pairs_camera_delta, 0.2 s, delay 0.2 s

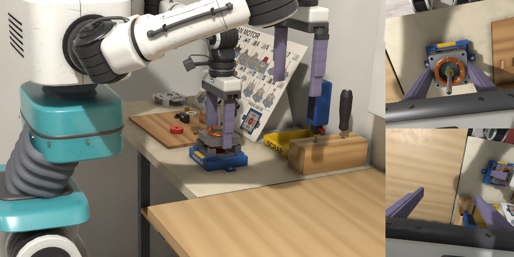R 223 -98 1327, -2 95 31, -42 -29 86, 128. L 67 25 1565, -2 95 31, -40 -29 87, 80. Base. Camera 575, 2 -95 -31

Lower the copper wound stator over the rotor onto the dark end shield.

R: position x=+0 y=+0 z=+0 | L: position x=-1 y=+6 z=+2 rotation rx=+0.0 ry=+0.0 rz=-0.1 grip=-10 | base forward=+0 left=+0 turn_left=+0.0
